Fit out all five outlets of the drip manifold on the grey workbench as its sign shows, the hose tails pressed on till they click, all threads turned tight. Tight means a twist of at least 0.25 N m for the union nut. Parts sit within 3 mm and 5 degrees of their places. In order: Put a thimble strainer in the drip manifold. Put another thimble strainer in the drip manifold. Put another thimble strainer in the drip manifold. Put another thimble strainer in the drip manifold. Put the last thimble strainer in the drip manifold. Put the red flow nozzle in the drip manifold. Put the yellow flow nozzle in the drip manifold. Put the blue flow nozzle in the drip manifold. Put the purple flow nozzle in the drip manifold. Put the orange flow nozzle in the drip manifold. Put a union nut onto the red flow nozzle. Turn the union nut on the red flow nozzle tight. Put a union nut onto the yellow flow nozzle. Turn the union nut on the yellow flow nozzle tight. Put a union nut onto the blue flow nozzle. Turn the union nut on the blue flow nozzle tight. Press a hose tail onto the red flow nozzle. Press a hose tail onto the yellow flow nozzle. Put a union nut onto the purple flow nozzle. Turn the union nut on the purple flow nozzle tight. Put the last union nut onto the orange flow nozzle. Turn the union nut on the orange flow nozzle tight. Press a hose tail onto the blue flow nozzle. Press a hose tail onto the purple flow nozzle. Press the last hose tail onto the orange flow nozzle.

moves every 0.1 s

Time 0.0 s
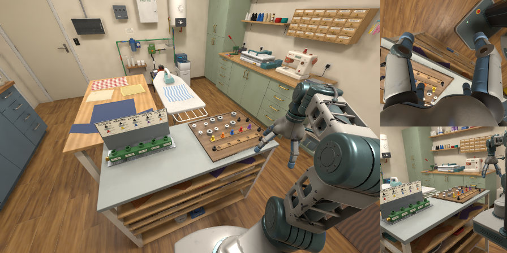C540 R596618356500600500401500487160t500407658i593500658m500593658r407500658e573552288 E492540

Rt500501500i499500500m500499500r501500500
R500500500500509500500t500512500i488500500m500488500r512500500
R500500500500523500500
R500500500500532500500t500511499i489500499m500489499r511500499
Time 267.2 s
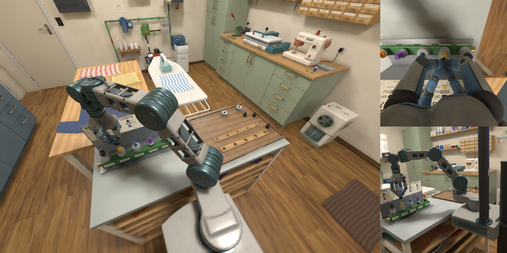C546 R410630356501600499407501537006t500487657i513500657m500513657r488500657e476563329 E477546

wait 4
R500500500
hold
hold
R500505500
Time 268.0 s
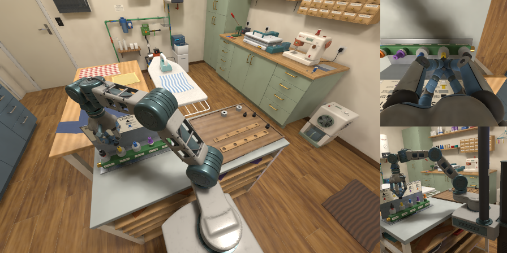C546 R409630356500600500407500537006t500487657i512500657m500513657r488500657e476563329 E477546

R500512501
R500518501
R500519501
R501516500
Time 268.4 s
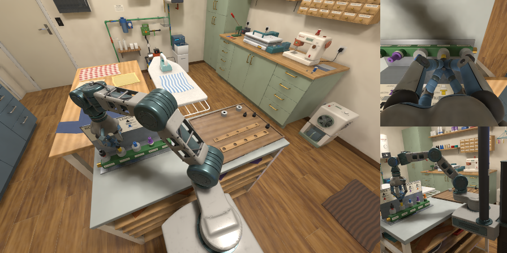C546 R409636356500600500407501537006t500487657i512500657m500513657r488500657e475564330 E477546

R500511500
R500508500
R500507500
R500506500
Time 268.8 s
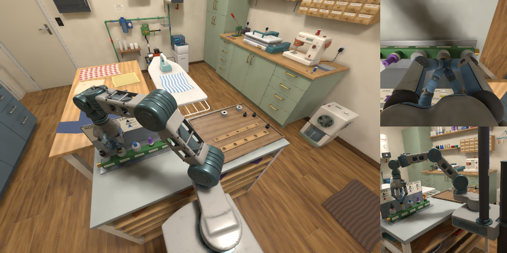C546 R409640356500600500407500537006t500487657i512500657m500513657r488500657e475565330 E477546

R500505500
R500505500
R500508500
R500510500
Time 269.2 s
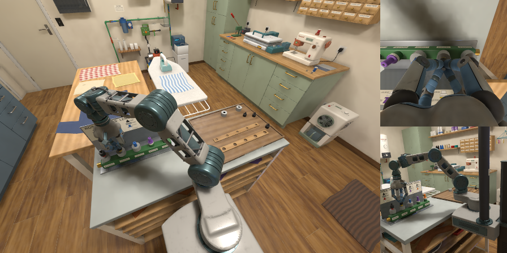C546 R409641356500600500407500537006t500487657i512500657m500513656r488500657e475565330 E477546

R500512501
R500514501
R500516501
hold
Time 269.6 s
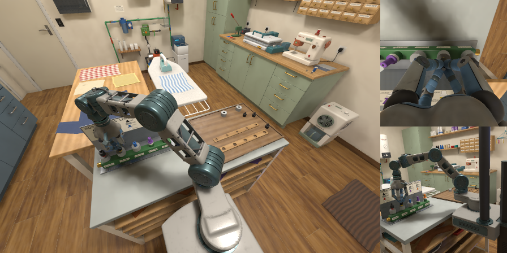C546 R408641357499600500407499537006t500488656i512500657m500513656r488500657e475565331 E477546

hold
R499510501
R499504501
R500499501
R500495500
